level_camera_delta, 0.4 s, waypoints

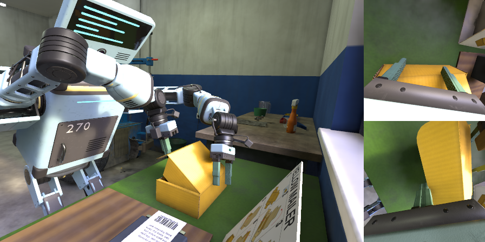R -39 253 693, 29 96 -3, 80 -26 -54, 0. L 153 312 616, -3 92 -39, -58 -34 -74, 90. Base. Camera 375, 1 18 98, 100 -5 0

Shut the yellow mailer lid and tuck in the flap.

R499443501502499498519 L500500500500500500500
